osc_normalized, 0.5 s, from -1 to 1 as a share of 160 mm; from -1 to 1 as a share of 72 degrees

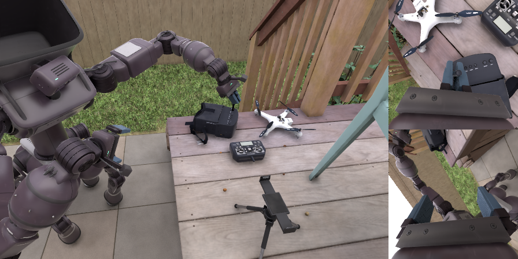R 665 -7 984, -22 83 -52, 0 -53 -85, 93. L 783 563 912, 55 18 -81, -11 -95 -29, 7. Camera 1159 -308 1483, -44 64 -63, 81 59 2

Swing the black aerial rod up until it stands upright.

[-0.001, 0.004, 0.000, 0.000, 0.000, 0.000, -0.99, -0.059, 0.061, 0.028, -0.190, -0.174, 0.010, 1.00]
